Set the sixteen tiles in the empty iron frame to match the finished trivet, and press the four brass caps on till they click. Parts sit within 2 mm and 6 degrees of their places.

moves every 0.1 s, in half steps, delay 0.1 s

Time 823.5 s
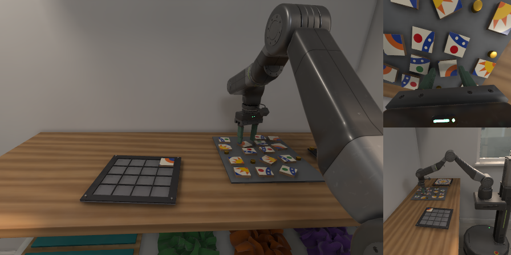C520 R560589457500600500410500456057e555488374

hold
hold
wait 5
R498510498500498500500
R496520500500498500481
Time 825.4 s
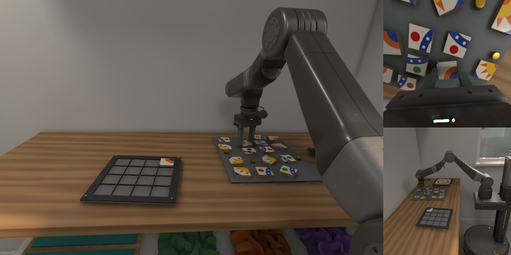C520 R559590457501600500410500455047e554489375

R445460476500508500500
R416474467500510500500
R401486462500512500500
R395494461500512500500
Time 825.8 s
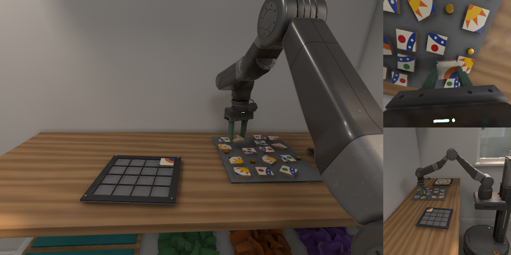C520 R546584452501600500408501461047e549484370

R395498459500510502500
R395498459500510502500
R397498459500510500500
R395498459500510500500
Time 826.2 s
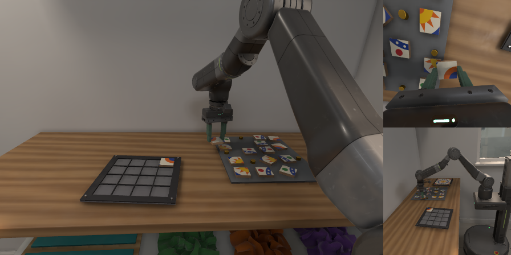C520 R523583444501600500405501469047e538481364

R395500459500510502500
R397498461500512502500
R397498461500512500500
R397498459500510500500
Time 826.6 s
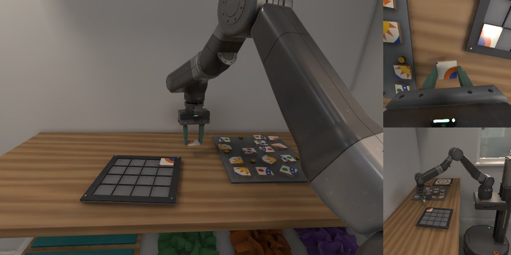C520 R501583436501600500403501477047e527480359

R397498459500510502500
R397496461500510502500
R397498459500510500500
R397498459500510500500
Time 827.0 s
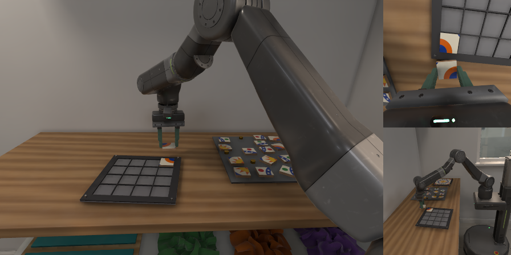C520 R478583428501600500401501484047e516482354

R397498461500512502500
R397498461500512502500
R399502461500510502500
R410510464500510502500
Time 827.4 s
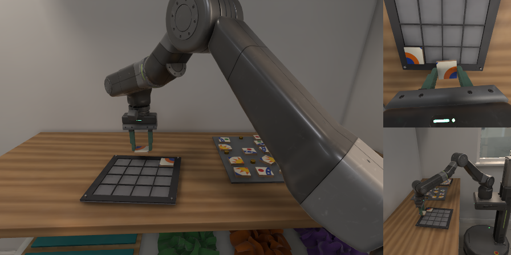C520 R455584419501600500400501493047e505488350

R428516470500510500500
R458520482500510500500
R483518492500508502500
R500510498500506502500
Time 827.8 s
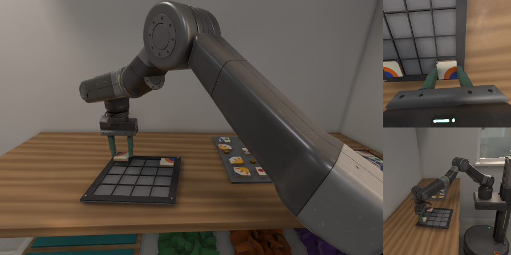C520 R442588415501600500400501500047e496495347

R502500498
hold
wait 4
R504496500
hold
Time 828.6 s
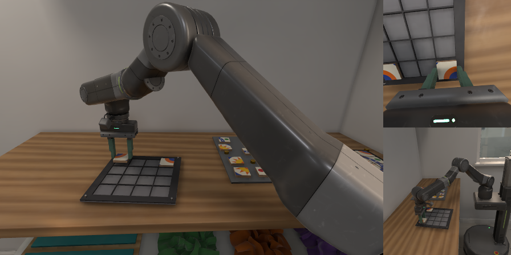C520 R442589414500600500400500502047e496495347

hold
hold
R502506498
R502514498
R502516498
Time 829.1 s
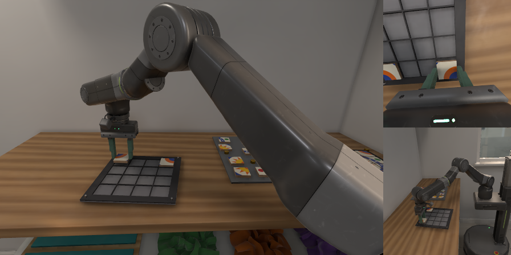C520 R442589415500600500400500502047e496495347

R502510498
R502506498
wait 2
R502502496
R502500496
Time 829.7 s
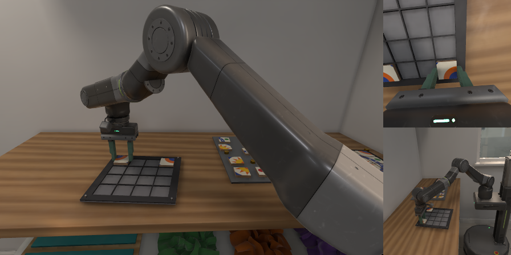C520 R442591415500600501400500502047e495496348

R502502496
R502506496
hold
hold
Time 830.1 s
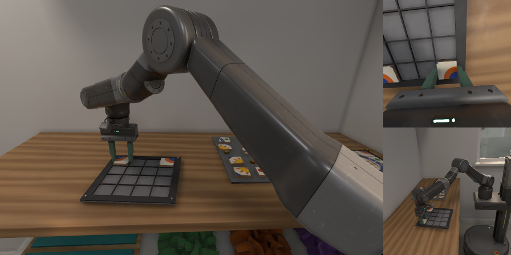C520 R442592414500600500400500502047e495496348

hold
R502500500500500500510
R502500500500500500509
hold
R502500498
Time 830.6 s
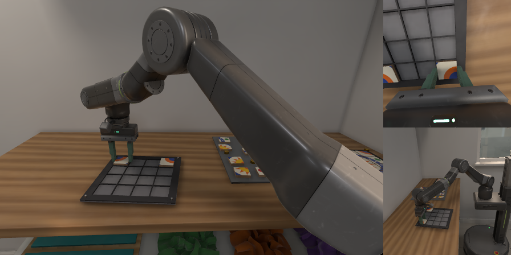C520 R442592414500600500400500502047e495497348

hold
hold
hold
hold
R502482500
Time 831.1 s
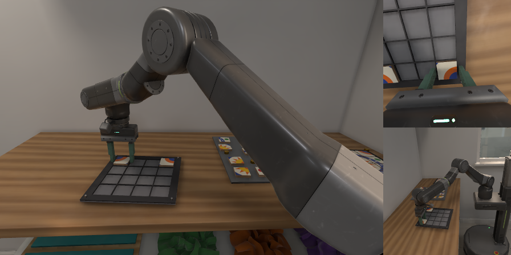C520 R442592414500600500400500502056e495497348

R508468501
R534462512
R563468525
R587478539
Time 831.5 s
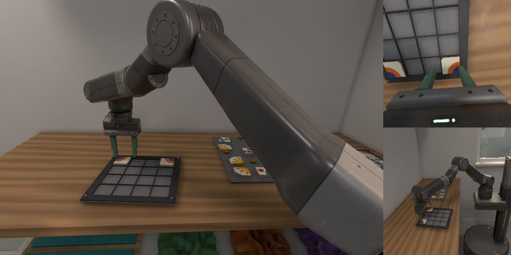C520 R446586416500600500400500502056e498494348

R599488544500498500500
R605496545
R605498545
R607498545
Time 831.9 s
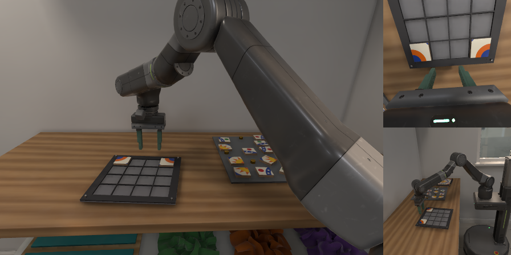C520 R467584426500600500400500501056e508487352

R606496547500498500500
R606498547
R605498545
R607498545
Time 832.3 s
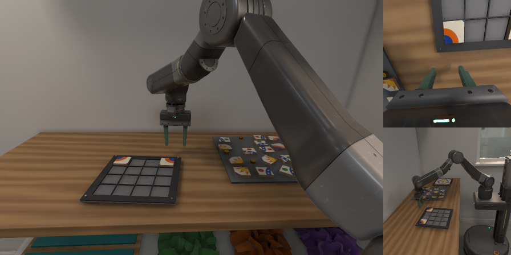C520 R490584436500600499400500500056e519485358

R607498545502498500500
R606498547
R606496547
R606498547
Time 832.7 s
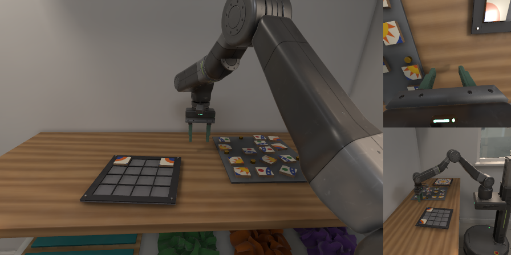C520 R512584446500600500400500499056e530484364

R605500545
R605500545500498500500
R605498545
R606496547
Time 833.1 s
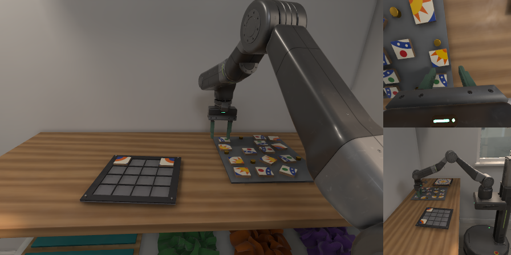C520 R535584456499600500400499498056e541487371

R605498545
R606500547
R605500545500498498500
R603500545
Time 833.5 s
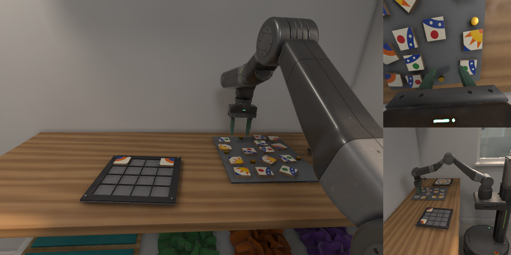C520 R557584466500600500400500498056e552494378

R601502545
R591510540
R574518530502498500500
R544520517
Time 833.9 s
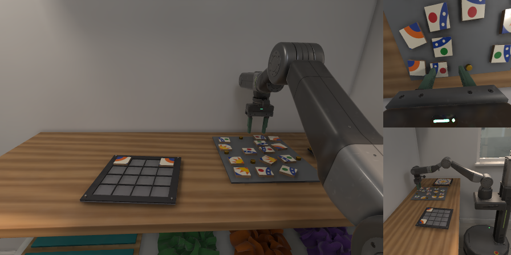C520 R578586476500600499400500497056e563505385

R519518506
R504510500
hold
hold
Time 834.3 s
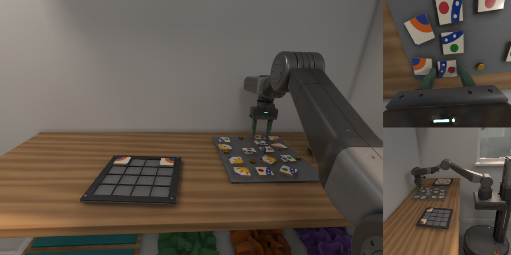C520 R582589477500600500400500496056e566510388

hold
R498498498
R496498498
hold
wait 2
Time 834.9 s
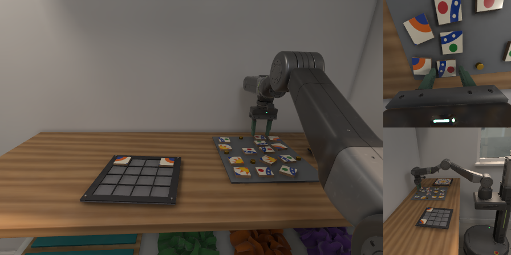C520 R582589477500600500400500496056e565510388

R500510500
R500520500500500500482
R500518500
hold
hold
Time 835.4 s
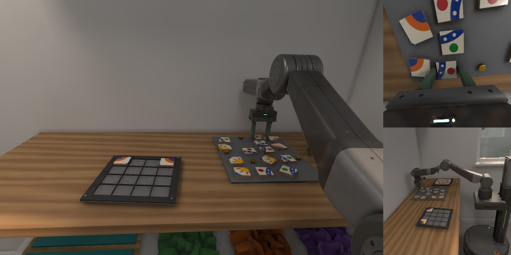C520 R582593478500600500400500496056e566512389

hold
hold
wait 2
R500482496
R493464495
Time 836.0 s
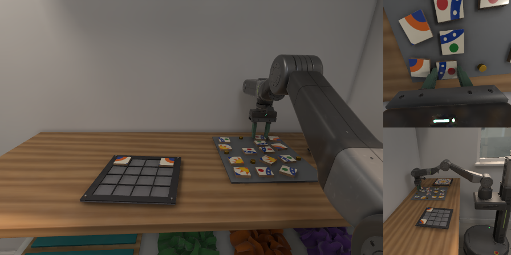C520 R582593478500600500400500496047e566512389

R474456483
R448460469
R423470456
R408484450500502500500
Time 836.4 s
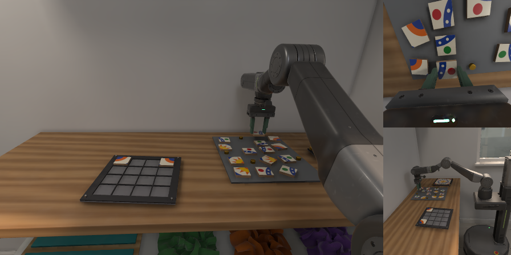C520 R576585475500600500400500496047e563504385

R403494444
R403496444
R403496444
R401498444498502500500
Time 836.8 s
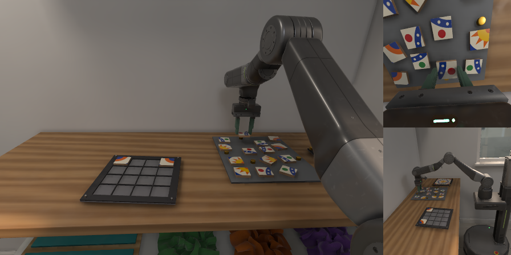C520 R556583464500600501400500497047e552492377

R401498444
R403498444
R405498444
R403498444
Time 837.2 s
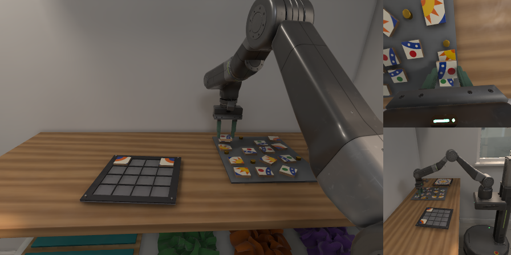C520 R535583452501600500400501498047e542484369

R404498446500502502500
R404498446
R404498446
R403498444500502500500
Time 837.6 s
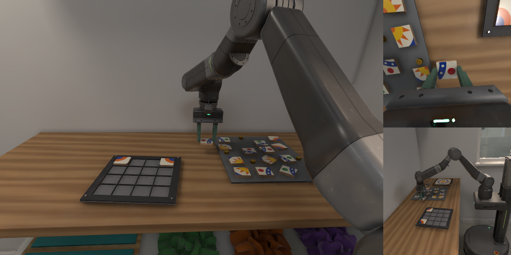C520 R514583441500600500400500499047e532480361

R405498444
R405498444
R406498446
R404498446
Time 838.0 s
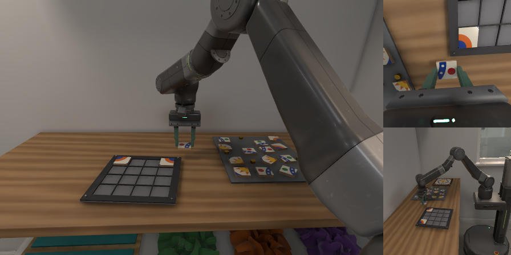C520 R493583429500600500400500500047e522479354

R406496446
R405498444500502500500
R405498444
R404498446500502502500
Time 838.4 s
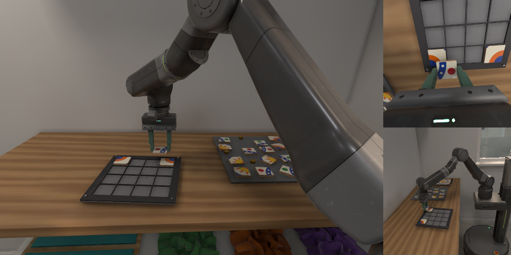C520 R472583418501600500400501500047e513480348

R406500446
R408502446
R418508451
R433516461
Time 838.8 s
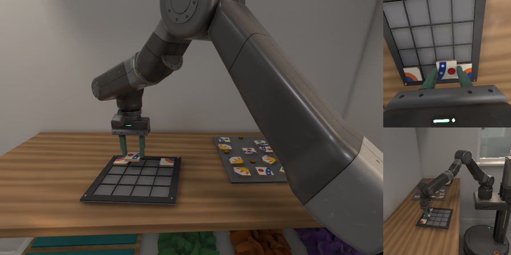C520 R451584407500600500400500501047e502483342

R461518476500502500500
R485518490
R498510498
R502502498500500502500
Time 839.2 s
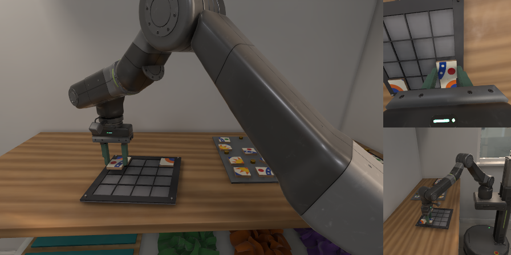C520 R441588401501600500400501502047e497488340

hold
hold
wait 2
R504498500
hold
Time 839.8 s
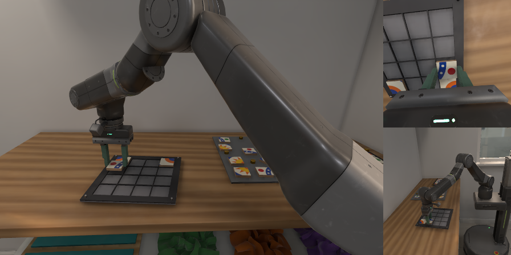C520 R441588401500600500400500502047e497488340

hold
hold
R504504498
R504510498
R502514498
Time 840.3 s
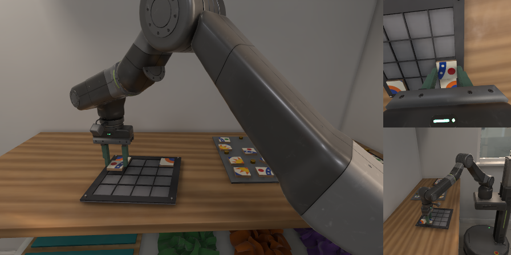C520 R441589401500600500400500502047e497488340

R502512498
hold
hold
hold
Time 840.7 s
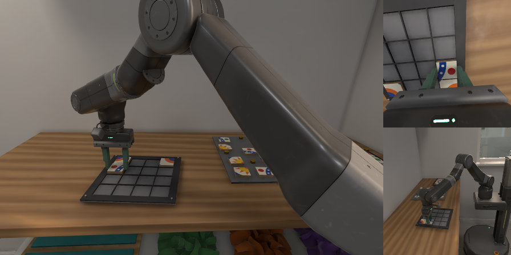C520 R442591401500600500400500502047e496489340

hold
R502498498500500500510
hold
hold
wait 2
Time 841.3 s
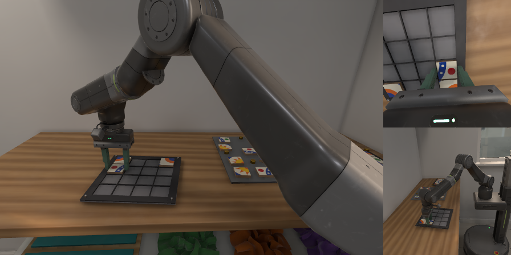C520 R442592401500600500400500502057e496489340

hold
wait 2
R502482500
R508466501
R532462513
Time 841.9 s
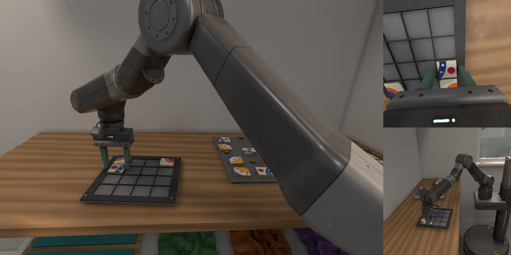C520 R442589401500600500400500502057e496488340

R559470526500502500500
R585480539
R597488544
R601494545500502500500
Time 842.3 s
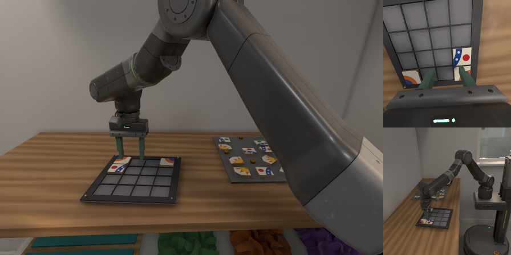C520 R455584408500600500400500503057e503483342

R601498545
R603498545
R604498547
R602498547500502500500
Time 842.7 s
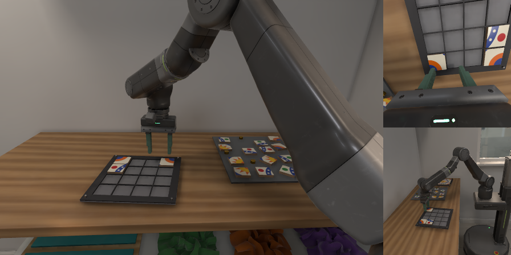C520 R477584418500600500400500504057e514478347

R602498547
R601498545
R603498545502502498500
R604498547
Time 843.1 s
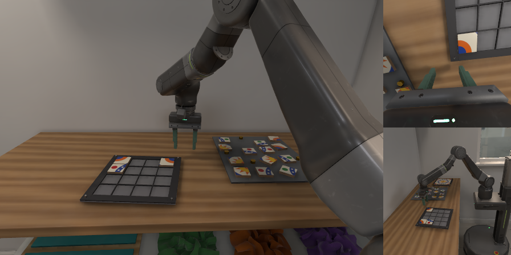C520 R498584428500600499400500505057e524477353

R602498547500502500500
R602498547500502500500
R601498545
R601498545500502500500
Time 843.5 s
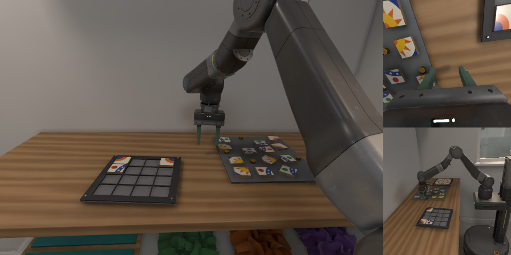C520 R520584439500600500400500506057e534478360

R602498547
R602498547502502500500
R601498545
R601500545
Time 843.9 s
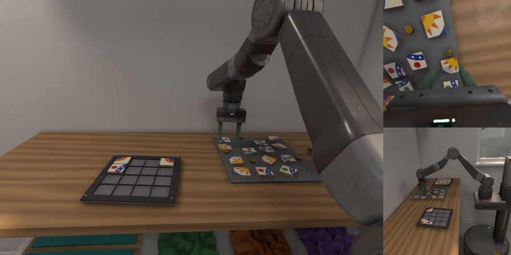C520 R542584449500600500400500508057e545481366

R602498547500502498500
R602500547
R602498547500502500500
R601498545
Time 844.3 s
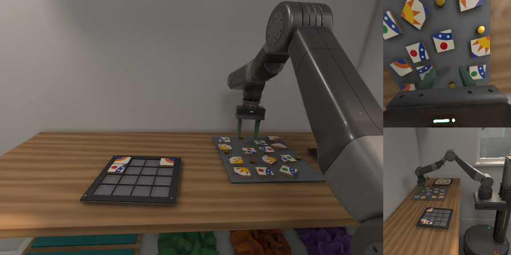C520 R564584459500600499400500509057e555487374

R601498545502502500500
R599500546
R598504546
R587512541500502500500
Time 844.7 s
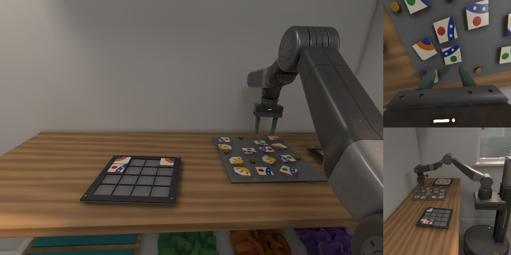C520 R585584469500600500400500509057e566497381

R570520533
R540522518
R515520506502502498500
R502510500
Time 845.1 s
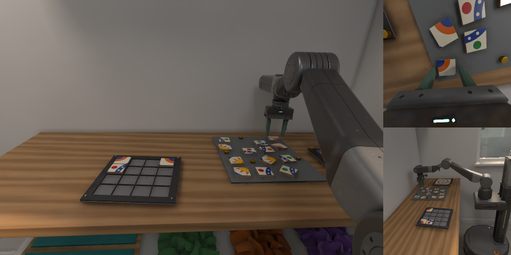C520 R598589475499600500401499510057e574510387

hold
hold
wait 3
R498498496
hold
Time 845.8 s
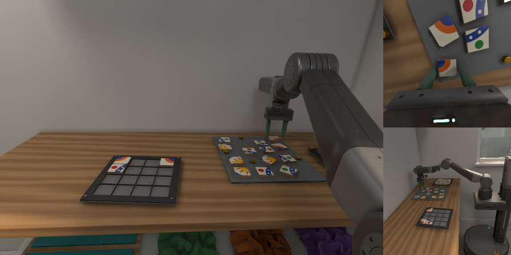C520 R598590475500600500401500511057e574511388

R498498498
hold
hold
R500510498500498500500
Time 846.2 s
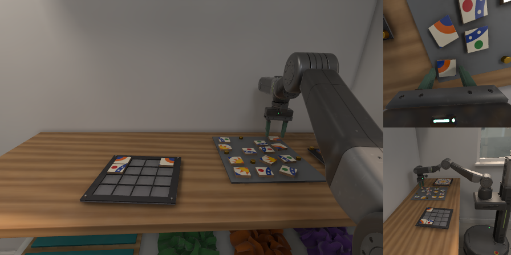C520 R598590475500600500401500511057e574511388

R500520498500498500481
R500516498
hold
hold
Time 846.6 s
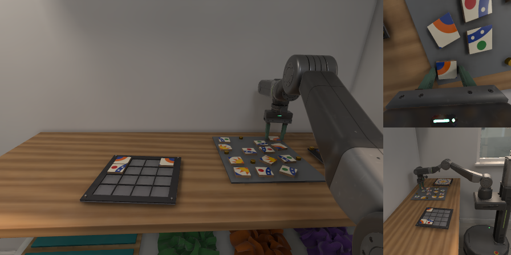C520 R598593476500600500401500510056e574512388

hold
hold
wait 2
R500482498
R495466494
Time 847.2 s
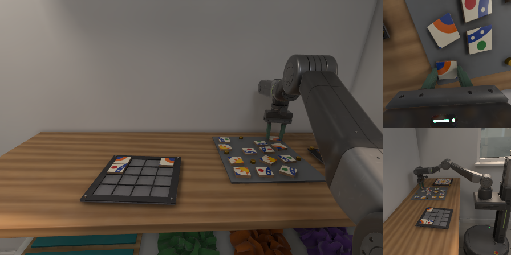C520 R598592475500600500401500510047e574512388

R478456478
R455458461500498500500
R435468443
R422484432500498500500
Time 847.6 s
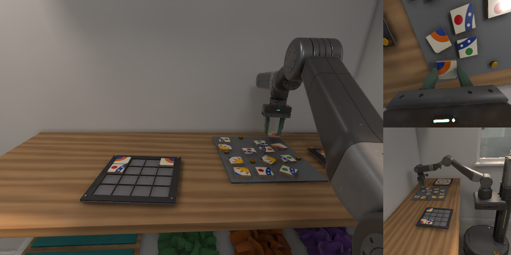C520 R592584470500600500400500510047e572503384

R418494426
R418496426498498500500
R418498428
R418498428500498500500
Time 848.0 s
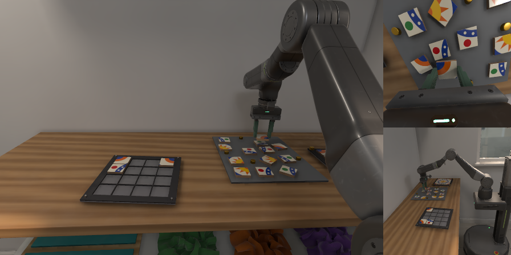C520 R574583455500600500400500509047e563486373

R418498426
R418496426500498502500
R418498428
R418498428
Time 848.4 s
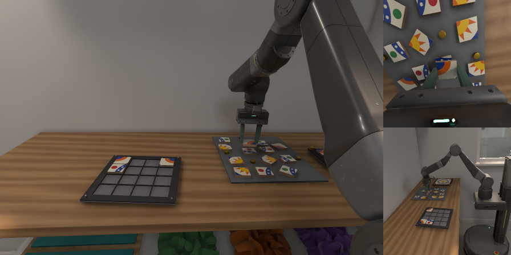C520 R556583440500600501400500507047e554475363

R418498428500498500500
R418498428
R418498428498498500500
R420498426498498500500
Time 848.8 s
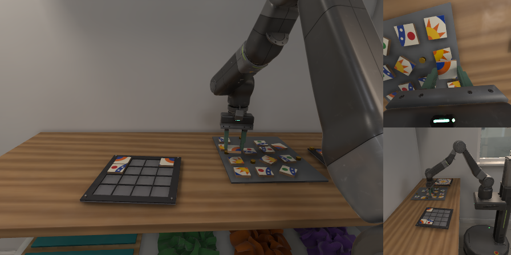C520 R539583425500600501400500506047e546468353

R420498426
R420498428500498502500
R420498428
R420498428500498500500
